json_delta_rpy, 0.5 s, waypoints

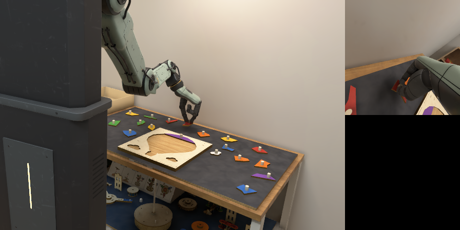R 767 -53 66, 0 0 -100, 31 -95 0, 0, tips 19 43 148, 21 70 150, 9 53 78, -13 51 69. Base. Camera -655 -477 579, 89 32 -32, 36 -93 8

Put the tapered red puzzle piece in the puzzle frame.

{"arm": {"position": {"x": -30.7, "y": 13.4, "z": 16.4}, "rotation": {"roll": 0.2, "pitch": -0.1, "yaw": 24.9}, "thumb": {"thumb_x": 0.5, "thumb_y": 5.1, "thumb_z": -1.4}, "index": {"index_x": 0.4, "index_y": -5.1, "index_z": -1.5}, "middle": {"middle_x": 0.0, "middle_y": 0.2, "middle_z": 0.0}, "ring": {"ring_x": 0.0, "ring_y": 0.1, "ring_z": -0.1}}}
